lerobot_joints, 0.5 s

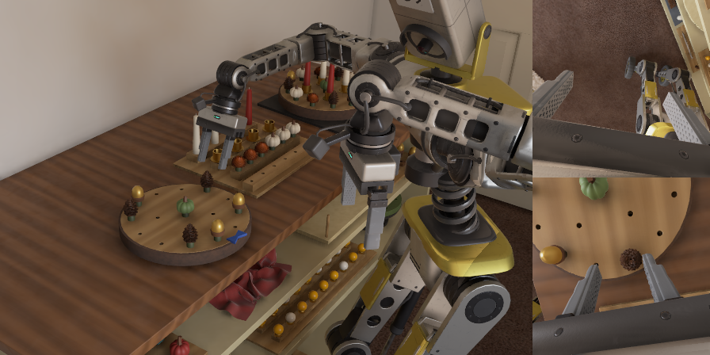R joints 64 75 -72 110 -95 65 -13, 443 -306 121, 26 25 -93, 72 -70 1, 51. L joints 7 115 19 119 125 -99 35, 296 341 356, 0 0 -100, 0 -100 0, 110. Torso joints 422. Base. Camera 608 1184 914, -17 -86 -49, -98 18 3
{"right_j1.pos": 64.4, "right_j2.pos": 74.6, "right_j3.pos": -72.0, "right_j4.pos": 109.6, "right_j5.pos": -94.5, "right_j6.pos": 64.9, "right_j7.pos": -12.8, "right_grip.pos": 47, "left_j1.pos": 6.5, "left_j2.pos": 115.2, "left_j3.pos": 19.4, "left_j4.pos": 119.0, "left_j5.pos": 125.0, "left_j6.pos": -98.6, "left_j7.pos": 34.7, "left_grip.pos": 100, "t1.pos": 422.4, "forward.pos": 0.0, "left.pos": 0.0, "turn_left.pos": 0.0}

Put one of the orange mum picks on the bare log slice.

{"right_j1.pos": 57.3, "right_j2.pos": 96.9, "right_j3.pos": -74.0, "right_j4.pos": 116.2, "right_j5.pos": -87.7, "right_j6.pos": 49.7, "right_j7.pos": -15.3, "right_grip.pos": 47, "left_j1.pos": 6.5, "left_j2.pos": 115.2, "left_j3.pos": 19.4, "left_j4.pos": 119.0, "left_j5.pos": 125.0, "left_j6.pos": -98.6, "left_j7.pos": 34.7, "left_grip.pos": 100, "t1.pos": 422.4, "forward.pos": 0.0, "left.pos": 0.0, "turn_left.pos": 0.0}
